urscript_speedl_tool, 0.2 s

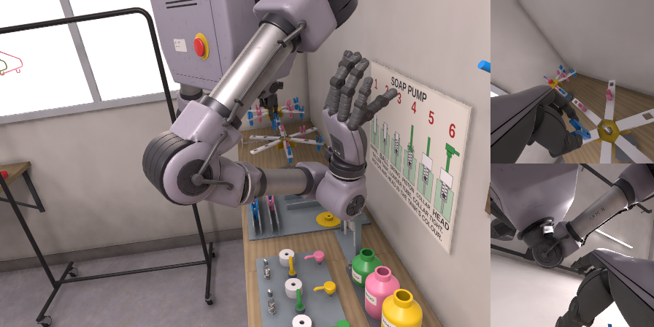R 185 154 569, 65 -75 14, -67 -65 -35, 96, tips 15 -12 123, 26 105 124, 5 106 125, -16 106 122, -40 102 103. L 50 478 1396, 0 100 -1, -28 -1 -96, 10, tips 14 -29 124, 22 -62 126, 5 -45 63, -12 -43 56, -28 -40 51. Base. Camera 747, -6 44 90, 99 14 0

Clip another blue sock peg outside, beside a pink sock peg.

speedl(in_tool([0.000, 0.000, 0.000, 0.00, 0.00, 0.00]), a=5) # right
rq_move(0) # right
set_thumb([0.000, 0.000, 0.000]) # right
set_index([0.000, 0.000, 0.000]) # right
set_middle([0.000, 0.000, 0.000]) # right
set_ring([0.000, 0.000, 0.000]) # right
set_little([0.000, 0.000, 0.000]) # right
speedl(in_tool([0.001, -0.194, -0.001, 0.00, 0.01, -0.70]), a=5) # left
rq_move(255) # left
set_thumb([0.000, 0.000, 0.000]) # left
set_index([0.000, 0.000, 0.000]) # left
set_middle([0.000, 0.000, 0.000]) # left
set_ring([0.000, 0.000, 0.000]) # left
set_little([0.000, 0.000, 0.000]) # left
set_base([0.000, 0.000, 0.00])
